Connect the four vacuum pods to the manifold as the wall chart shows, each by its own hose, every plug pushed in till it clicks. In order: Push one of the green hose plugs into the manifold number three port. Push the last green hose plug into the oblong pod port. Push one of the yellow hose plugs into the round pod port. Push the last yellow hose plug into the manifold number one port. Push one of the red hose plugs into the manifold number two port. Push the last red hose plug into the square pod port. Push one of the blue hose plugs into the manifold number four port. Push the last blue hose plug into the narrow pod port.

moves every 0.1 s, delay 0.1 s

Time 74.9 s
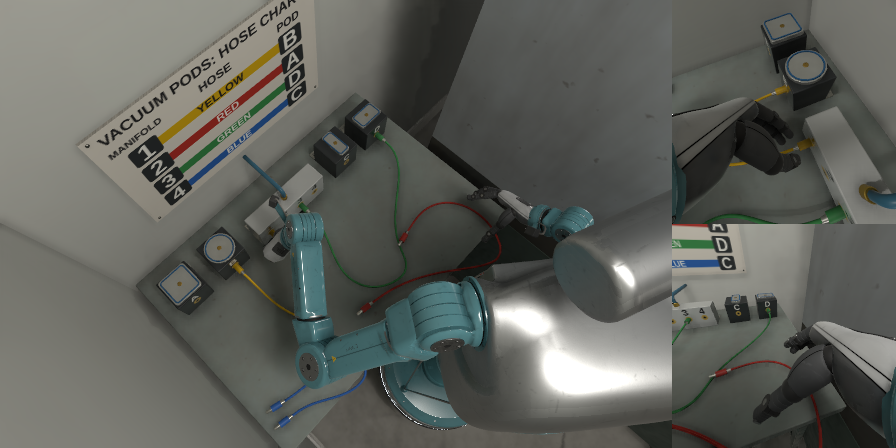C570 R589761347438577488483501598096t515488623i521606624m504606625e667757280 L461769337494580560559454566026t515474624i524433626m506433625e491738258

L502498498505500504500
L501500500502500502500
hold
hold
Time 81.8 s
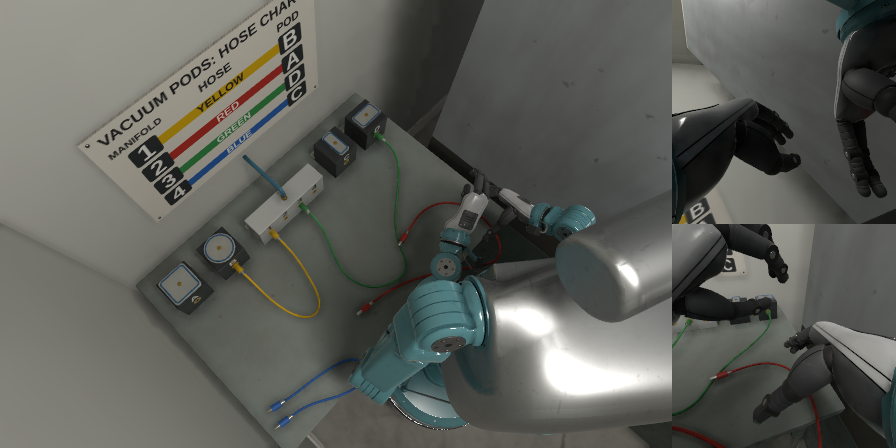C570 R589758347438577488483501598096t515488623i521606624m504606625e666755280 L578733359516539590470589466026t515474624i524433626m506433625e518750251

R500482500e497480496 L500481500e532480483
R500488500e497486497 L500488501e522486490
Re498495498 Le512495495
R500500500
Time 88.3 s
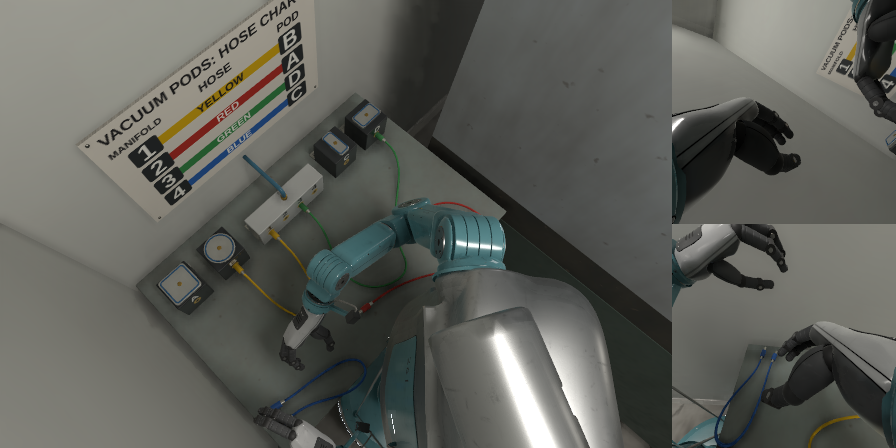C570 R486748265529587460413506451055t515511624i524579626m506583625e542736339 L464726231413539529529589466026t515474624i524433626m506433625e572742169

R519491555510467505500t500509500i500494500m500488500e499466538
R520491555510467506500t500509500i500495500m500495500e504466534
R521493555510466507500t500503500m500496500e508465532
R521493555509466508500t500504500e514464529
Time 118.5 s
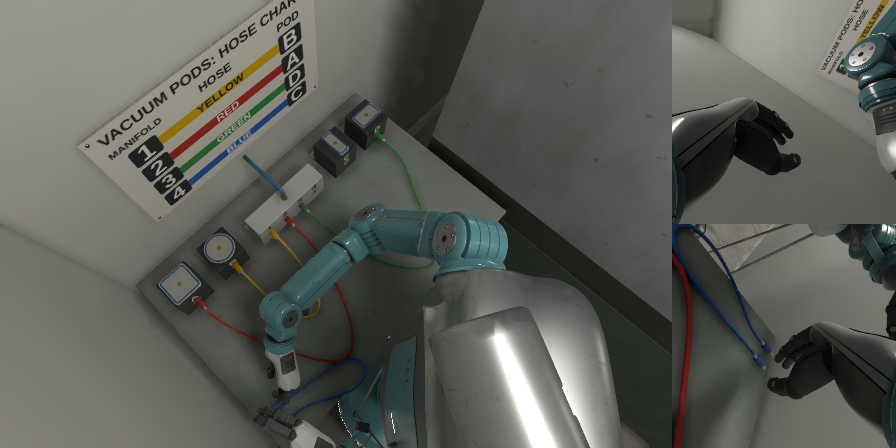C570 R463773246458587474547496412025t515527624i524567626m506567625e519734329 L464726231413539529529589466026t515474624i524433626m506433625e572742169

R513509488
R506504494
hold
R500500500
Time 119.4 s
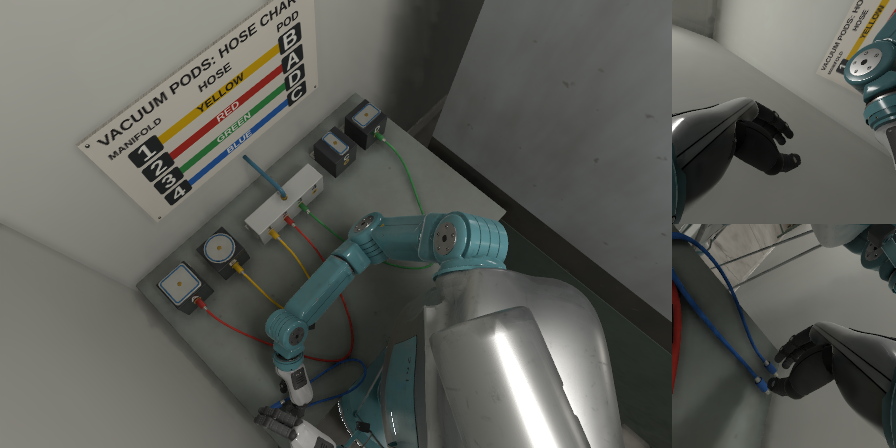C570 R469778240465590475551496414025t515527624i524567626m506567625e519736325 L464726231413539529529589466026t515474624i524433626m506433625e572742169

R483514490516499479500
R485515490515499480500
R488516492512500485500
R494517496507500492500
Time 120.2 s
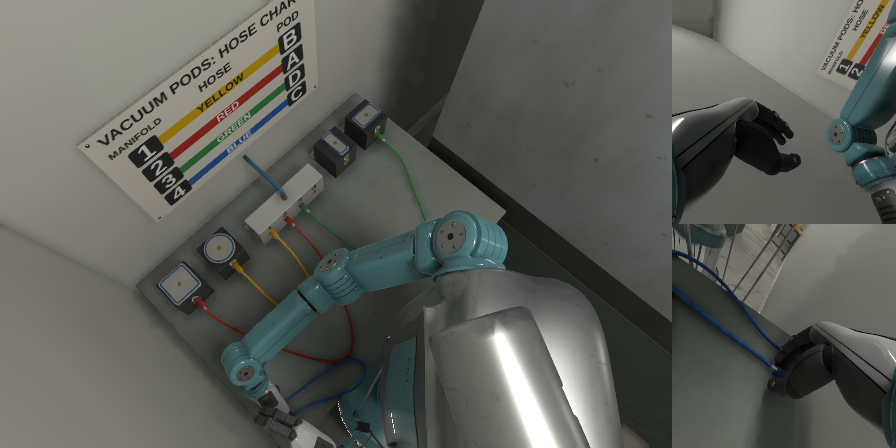C570 R462790236497600498552500415024t515527624i524567626m506565625e500728301 L464726231413539529529589466026t515474624i524433626m506433625e572742169

Rm500497501
R500503501t500504500i500494500m500496500
Rt500504500i500493500m500494500
Rt500504500i500493499
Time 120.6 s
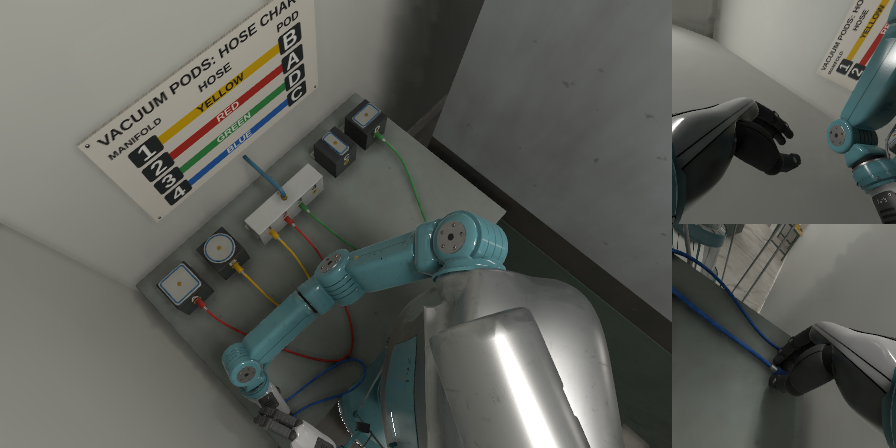C570 R463790235497600498552499415015t515531624i524562626m506561625e500728300 L464726231413539529529589466026t515474624i524433626m506433625e572742169

Rt500499500i500492499m500500499
Ri499492499m500501499
Rt500504499i499498499m500496499
Rt501511497i499497498m500494498
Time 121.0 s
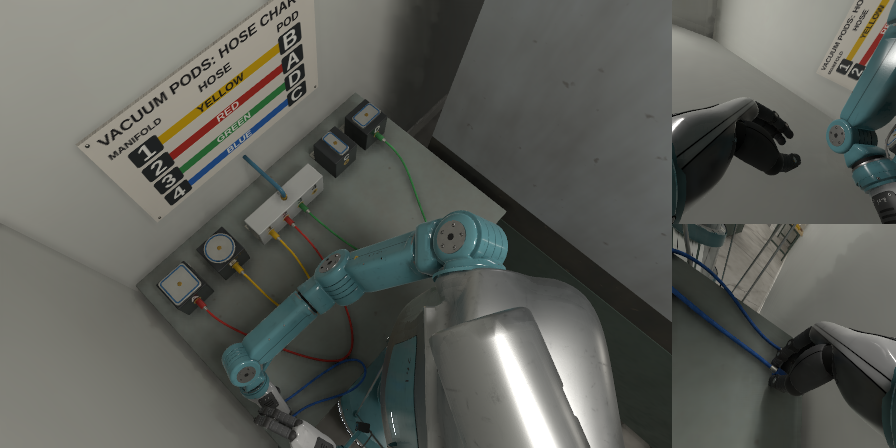C570 R463790236497600498552499415012t515530625i525556626m507560625e500728300 L464726231413539529529589466026t515474624i524433626m506433625e572742169

R499503503t502516496i498496498m499492498
R500502502i499495498m499493497
R500501502
R500499501t501513496i499493498m500492497
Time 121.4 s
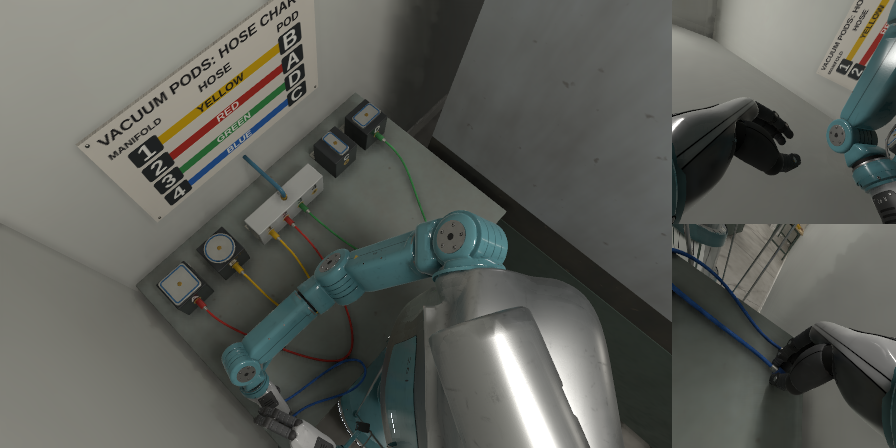C570 R462790236497600498552500415009t515533624i524556626m506559626e500728300 L464726231413539529529589466026t515474624i524433626m506433625e572742169

R500495502500501501500
R501488503498504504500
R502483504496508507500
R504480506494513510500
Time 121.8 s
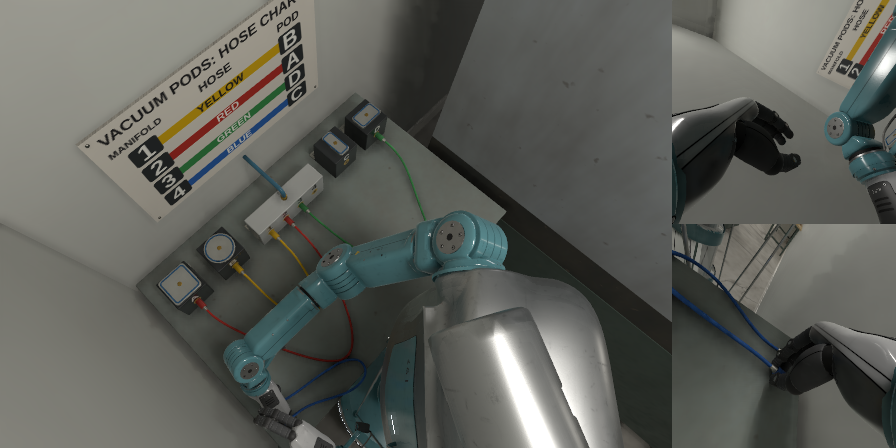C570 R462787237493600497549501413009t515533624i524556626m507559626e501729304 L464726231413539529529589466026t515474624i524433626m506433625e572742169

R505479508494516513500
R505482507495514511500
R503488504496509508500
R501494502498504504500
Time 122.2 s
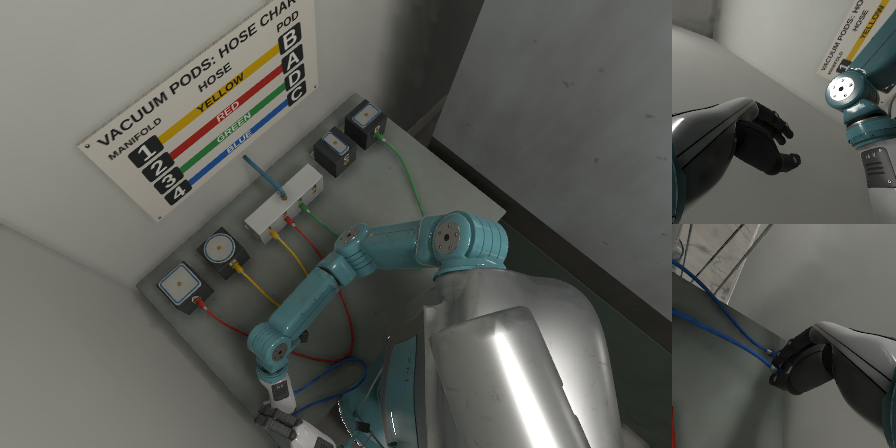C570 R464779239476597492530500405009t515533624i524556626m507558626e511734317 L464726231413539529529589466026t515474624i524433626m506433625e572742169

hold
R500500500
R500501500500500500500
hold
R501500503500501500500
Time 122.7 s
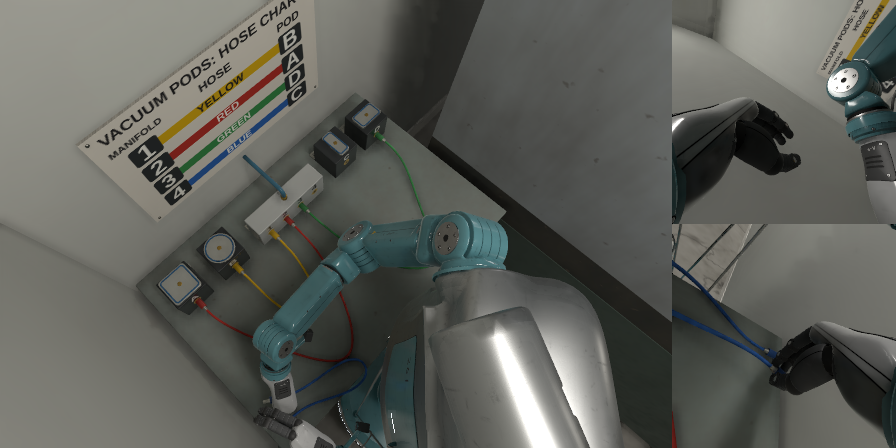C570 R464778240474596492528500404009t515533624i524556626m507558626e513734319 L464726231413539529529589466026t515474624i524433626m506433625e572742169

R503499509500503501500
R505498519500505501500e515503516
R508497530500508502500
R510496538500510502500
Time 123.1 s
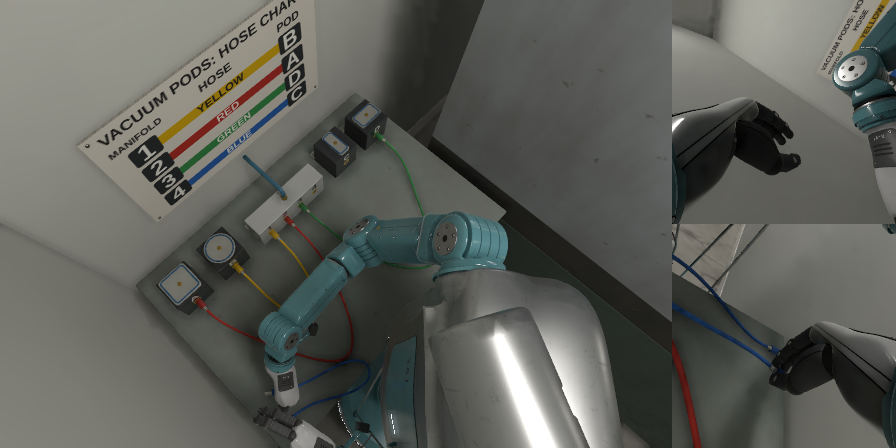C570 R465777245472596493523500403009t515533624i524556626m507558626e516735323 L464726231413539529529589466026t515474624i524433626m506433625e572742169

R511496542500512502500
R511496543500512502500
R511496543501512502500
R511496543501511502500
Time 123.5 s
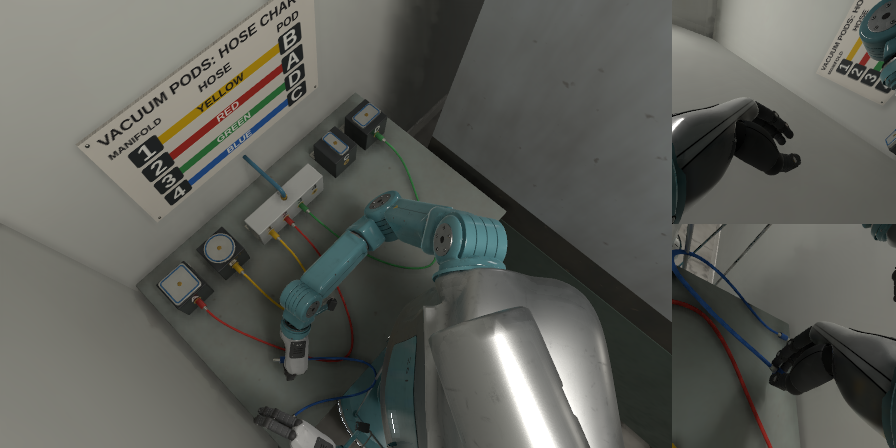C570 R470775263468595499506501400009t515533624i524556626m507558626e528734337 L464726231413539529529589466026t515474624i524433626m506433625e572742169

R511496543501511503500
R511496543501512503500
R511496543501512502500e532481527
R510496543501512502500
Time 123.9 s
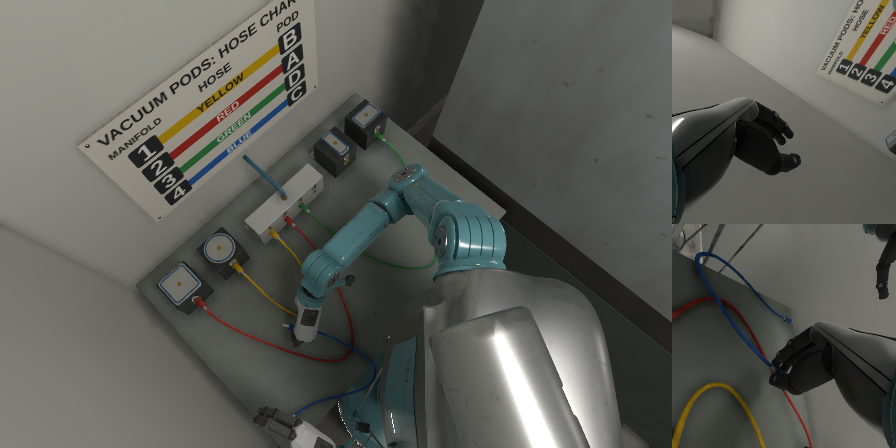C570 R474773282465593506489502401009t515533624i524556626m507558626e541727351 L464726231413539529529589466026t515474624i524433626m506433625e572742169

R510496543501512502500
R511497543501511502500
R513499543502511503500
R514501542502511503500
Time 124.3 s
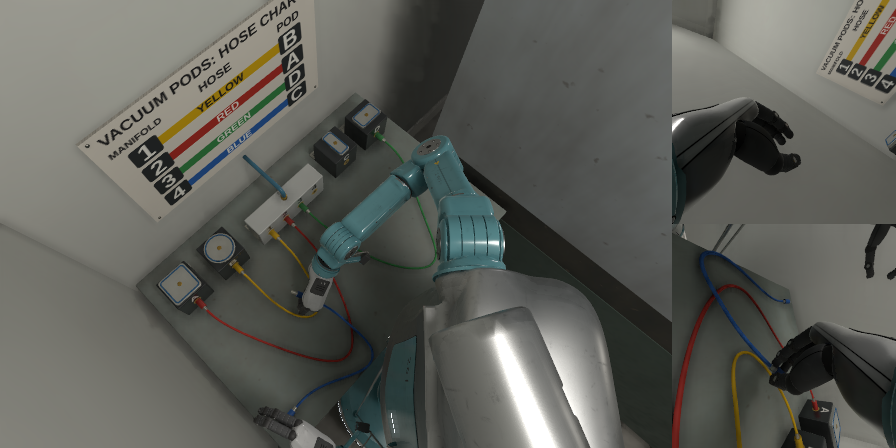C570 R479772301464592513472502404009t515533624i524556626m507558626e553716362 L464726231413539529529589466026t515474624i524433626m506433625e572742169

R515503542502510502500
R515504542502510502500e523468512
R515504542502510503500
R516505542502511503500
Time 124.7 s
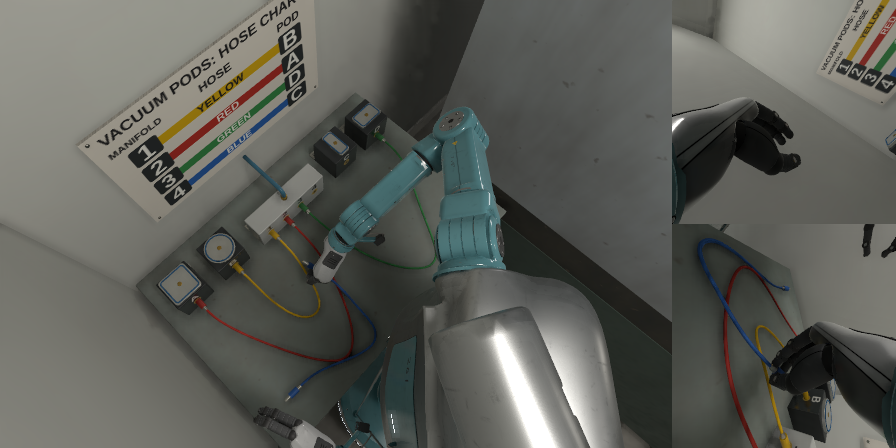C570 R485773316463591520459503409009t515533624i524556626m507558626e563700370 L464726231413539529529589466026t515474624i524433626m506433625e572742169

R516505542503511502500
R516505542503511502500
R515504542503510502500
R515504542503510502500
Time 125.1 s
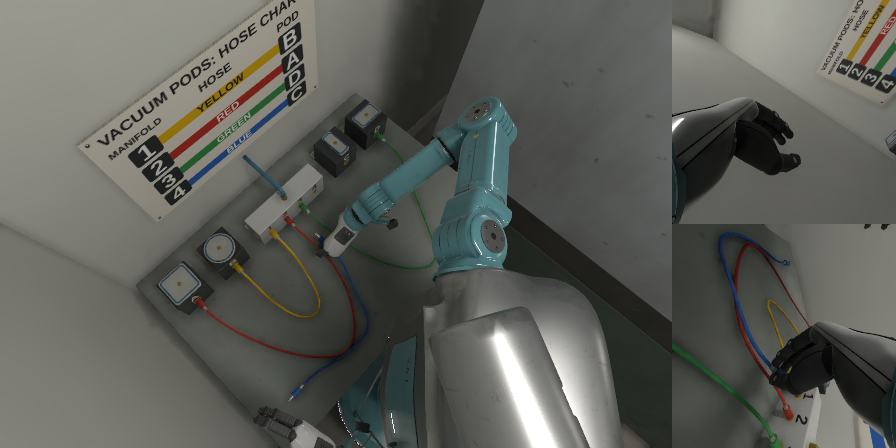C570 R492774337463588529444503417009t516533624i524556626m507558626e575692370 L464726231413539529529589466026t515474624i524433626m506433625e572742169

R515504542503510502500e529499488
R513505540503510502500e526506486
R508507537502508501500e514504492
R499509531500506499500e497502501
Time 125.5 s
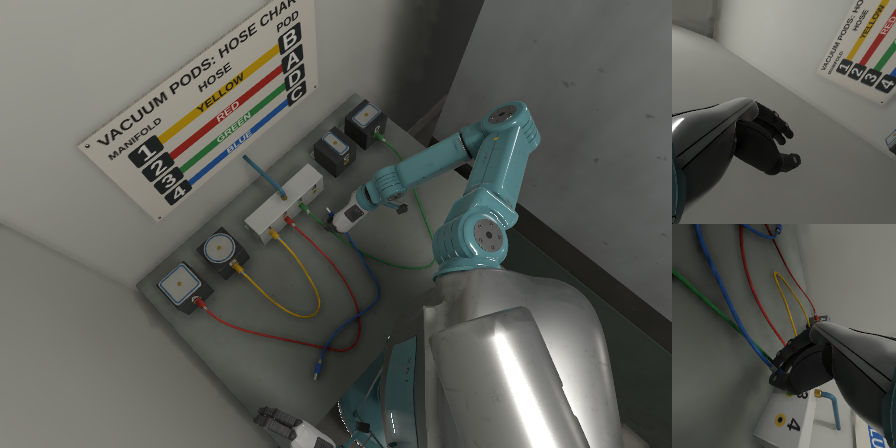C570 R498776354465586537433504426009t516533624i524556626m507558626e585690366 L464726231413539529529589466026t515474624i524433626m506433625e572742169

R490511524499503498500e481499509
R487511517499501498500e475496512
R490508511e478495510
R494504506499500499500e486496506
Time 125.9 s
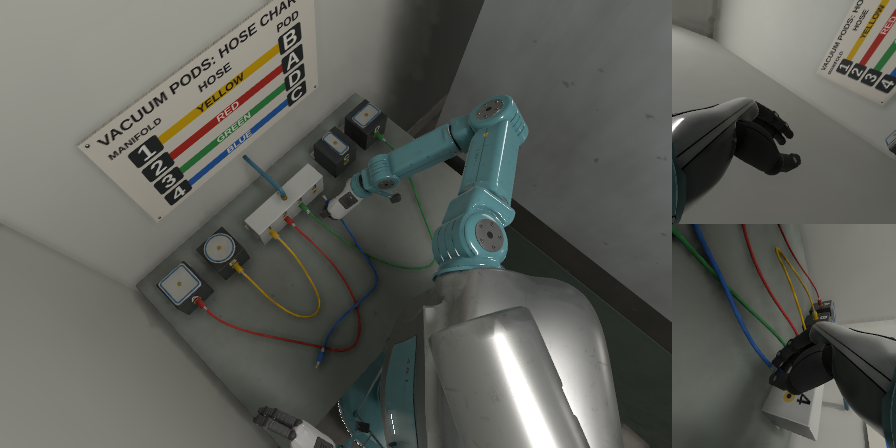C570 R495780363469587537430505429009t516533624i524556626m507558626e579689369 L464726231413539529529589466026t515474624i524433626m506433625e572742170

Re494497503
R500500501
hold
R500500500
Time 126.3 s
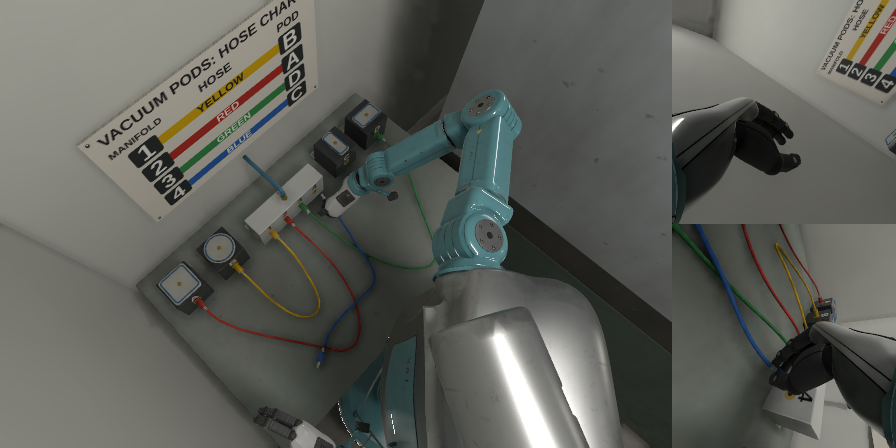C570 R494781365469588536430505429009t516533624i524556626m507558626e575688371 L464726231413540529529589466026t515474624i524433626m506433625e572743169

hold
R499500501498500497500e494495503
R499500502495499494500e488493505
R497500503493499493500
R496499504489498489500
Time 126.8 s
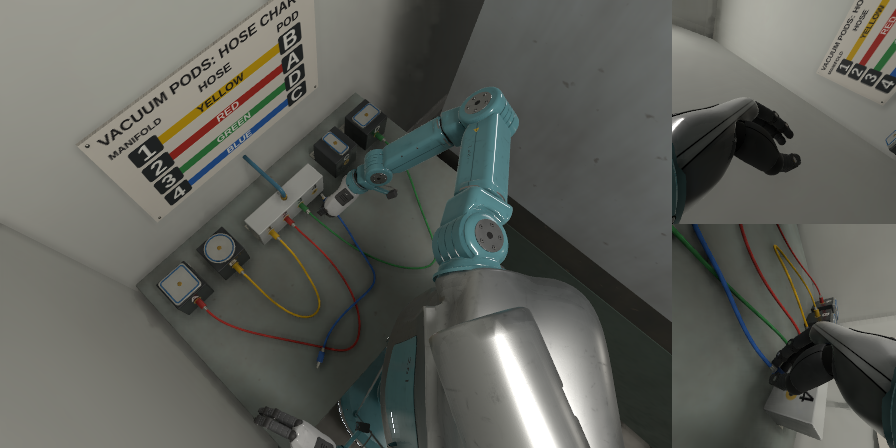C570 R493781365473590533431505428009t516533624i524556626m507558626e573686372 L464726231413539529529589466026t515474624i524433626m506433625e572742169

R495498504485497485500e491518498
R493498504484497484500
R493499505486497486500
R493499507492498491500
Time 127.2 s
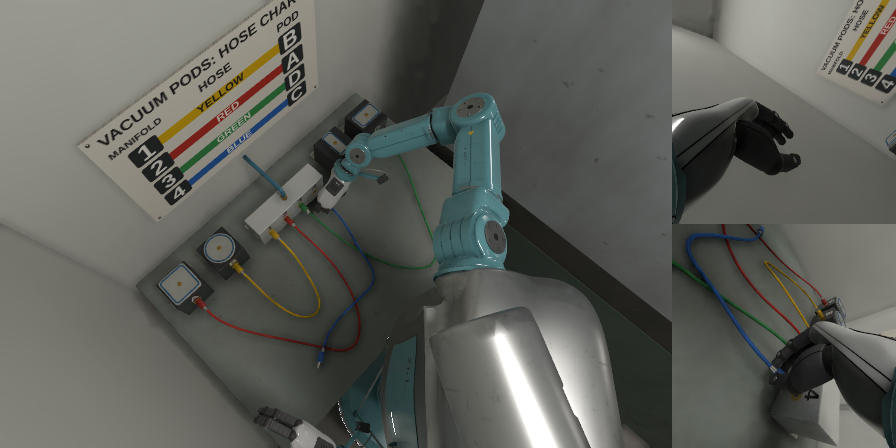C570 R492781366487598517434504425009t516533624i524556626m507558626e568692372 L464726231413539529529589466026t515474624i524433626m506433625e572742169

R493499507497500496500
R494499507
R495500506500500500500
R495501505
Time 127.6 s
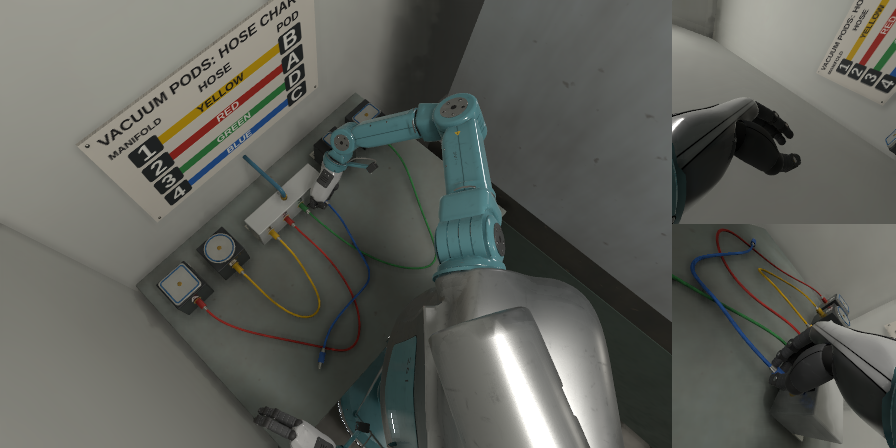C570 R489781368498600506435504424009t516533624i524556626m507558626e561693373 L464726231413539529529589466026t515474624i524433626m506433625e572742169

R496501504
hold
hold
hold
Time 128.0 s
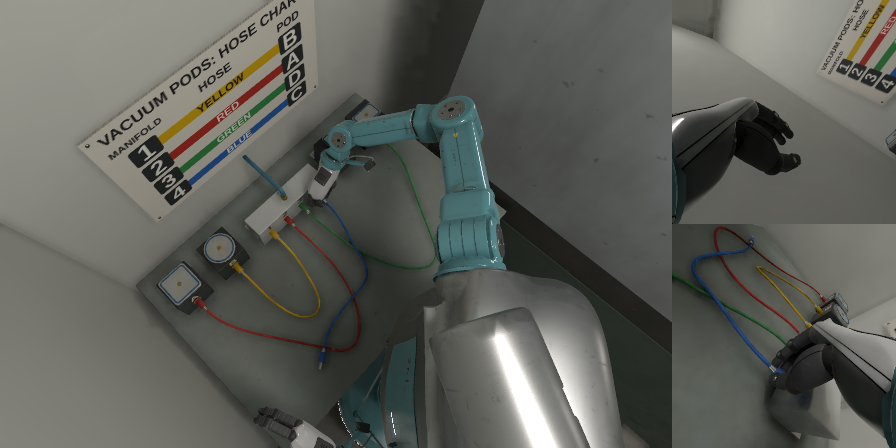C570 R488781369498600506436503423009t516533624i524556626m507558626e560695372 L464726230413539529529589466026t515474624i524433626m506433625e572742169

R498498503500498500500t501517495i498491497m499491496
R497497505500496500500t502527489i497486494m498486493
R496498506501495500500t503533485i496483492m498483491
R495498507501496500500t503533484m499482491
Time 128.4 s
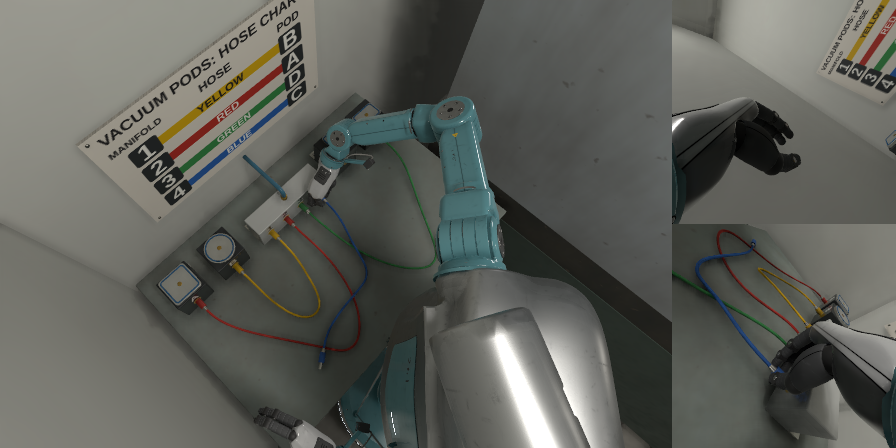C570 R488781370498600506437503422008t517534624i525556626m507558626e559695372 L464726230413539529529589466026t515474624i524433626m506433625e572742169

R495499508
R494499508
R493500509
R493500510501500501500
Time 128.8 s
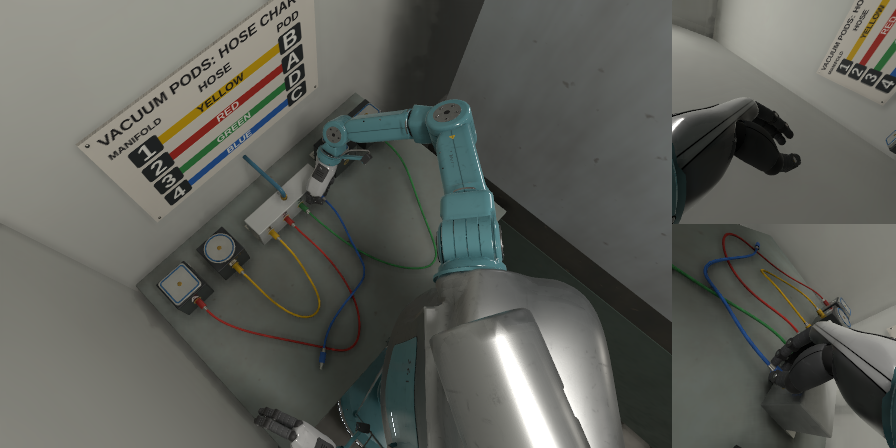C570 R487780371499600505441504419006t519535624i526557626m506557626e557697372 L464726230413539529529589466026t515474624i524433626m506433625e572742169

R493500511
R494500511
R496500510
R496500510
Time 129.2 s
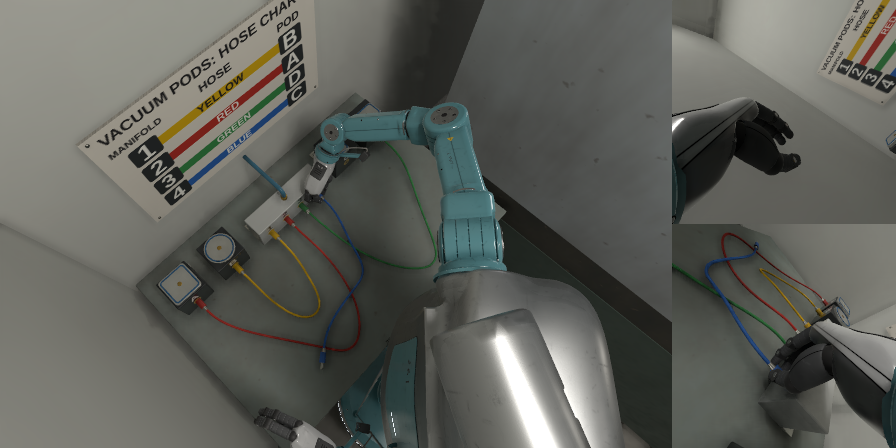C570 R486780373499600505442503419006t520537623i527558626m506558626e556698371 L464726230413539529529589466026t515474624i524433626m506433625e572742169

R495500509
R494500508
hold
hold
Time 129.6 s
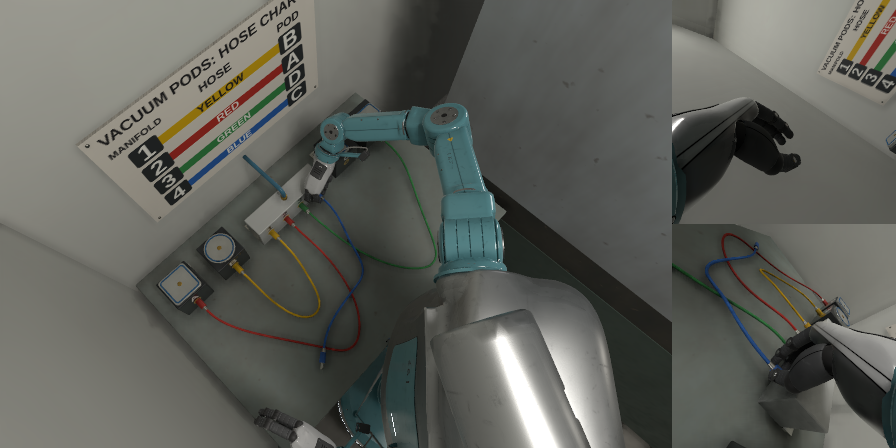C570 R486780373499600505442503419006t520537623i527558626m506558626e556699371 L464726230413539529529589466026t515474624i524433626m506433625e572742169

R497501504
R500501500
R501501498
R502502497t500530487i494482493
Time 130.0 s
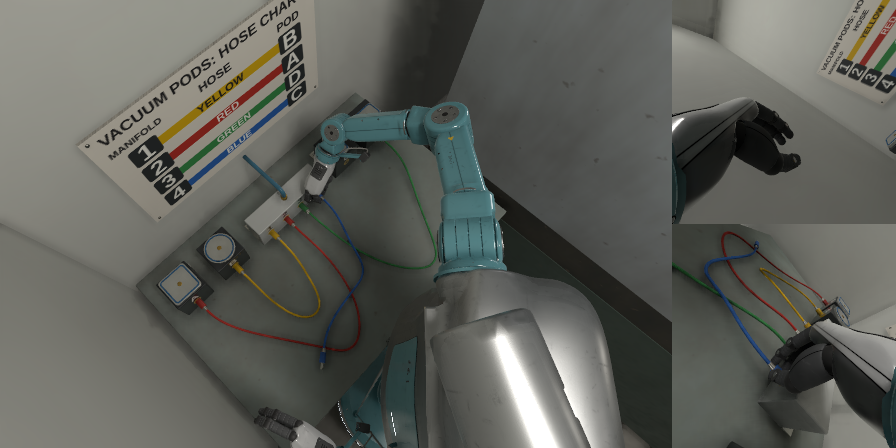C570 R486780372498600505442503419006t520537623i527558626m506558626e557698372 L464726230413539529529589466026t515474624i524433626m506433625e572742170

Rt499521491i495487495m500488493
R500501499t497505498i497499498m500500497
Rt497493500i498509499m500508499
Rt497491501i499511500m500510500
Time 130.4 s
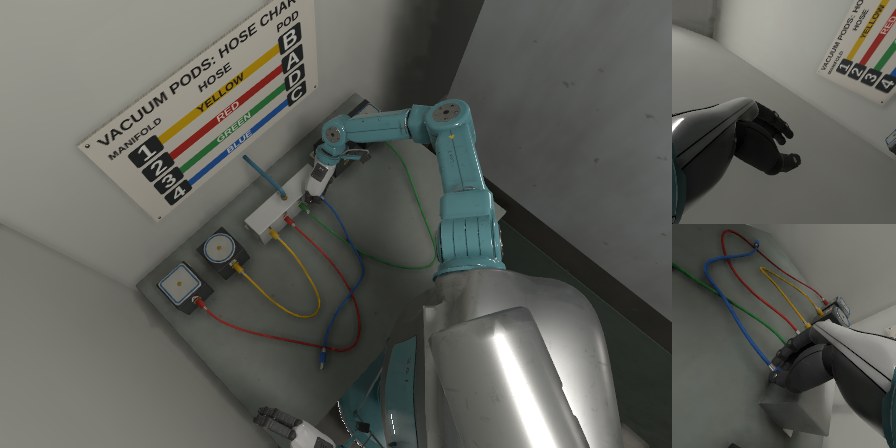C570 R486780372498600506441504419008t518535624i525557626m507558625e557697372 L464726231413539529529589466026t515474624i524433626m506433625e572742170

R499498500t497491501i500510500m500509501
R500494500i500504500m500504500
R502489499502500502500t500499500i500499500m500501500e503480506
R504486496504500504500i500499500m500499500e510475506
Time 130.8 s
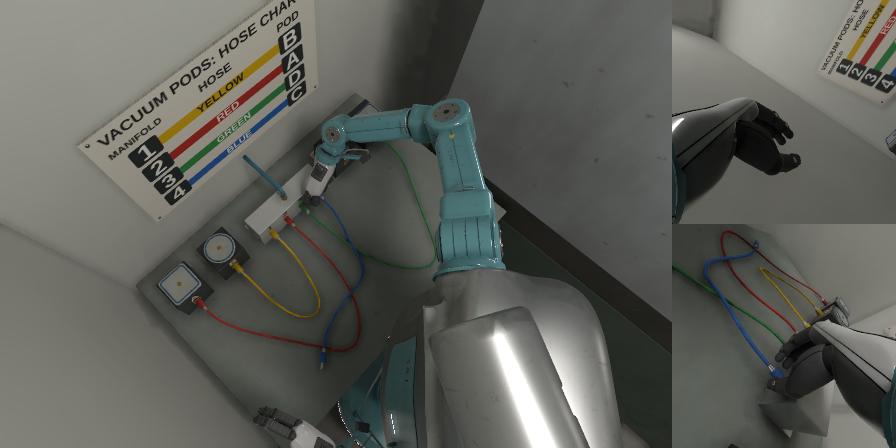C570 R486779372498600506441504419027t515526625i524568625m506568625e557696372 L464726231413539529529589466026t515474624i524433626m506433625e572742169

R505486493506500507500i500499500e520484502
R506489493509500509500e531497496
R508490494511500511500e538506491
R509489493514500515500e547516483
